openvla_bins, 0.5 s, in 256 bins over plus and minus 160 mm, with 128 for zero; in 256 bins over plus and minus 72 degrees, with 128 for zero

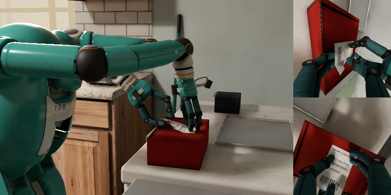R 139 82 1117, 15 97 21, 22 17 -96, 37, tips 0 -27 146, 12 27 147, -12 27 146. L 62 66 1132, 72 70 -3, 65 -68 -34, 22, tips 0 20 145, 12 -22 146, -12 -17 147. Base. Camera 435, -1 -97 -23

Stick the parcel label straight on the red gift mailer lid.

128 128 128 128 128 128 89 128 127 128 128 128 128 128 128 128 121 128 130 128 128 128 44 128 128 128 128 128 128 128 128 128 128 128 128
